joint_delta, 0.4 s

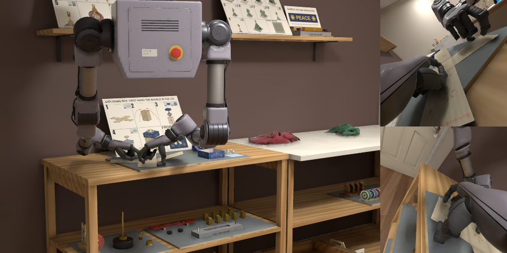R joints -9 -1 94 -131 80 92, 335 -30 16, 4 22 -97, 15 96 23, 31, tips 16 14 109, 24 77 110, 5 43 75, -11 40 66, -27 38 59. L joints 29 0 33 -118 82 64, 491 25 -8, -4 -40 -91, 8 91 -40, 0, tips 33 -78 94, 26 -110 121, 5 -40 64, -11 -38 59, -27 -36 55. Torso joints 590. Base. Camera -1880 329 443, 97 -23 -12, -23 -97 0

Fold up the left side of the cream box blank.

R518517478580521530498t499502498i500500499m500500500r500500500l500500500 L492499505489489500500t500505506i499508502m500500500r500500500l500500500 B500500500
